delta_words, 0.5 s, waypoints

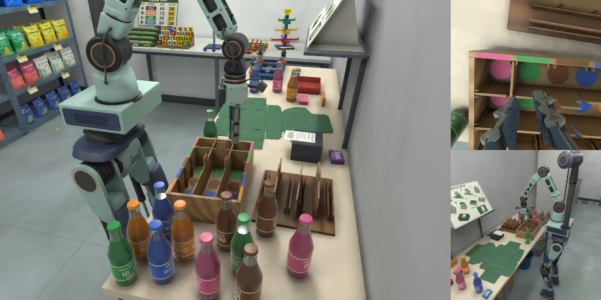R 27 488 906, 0 100 0, 16 0 -99, 22. Base. Camera 655, 0 52 86, 100 0 0

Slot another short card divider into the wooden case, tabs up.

R right 65 up 4 near 55 ccw 33 B500500500
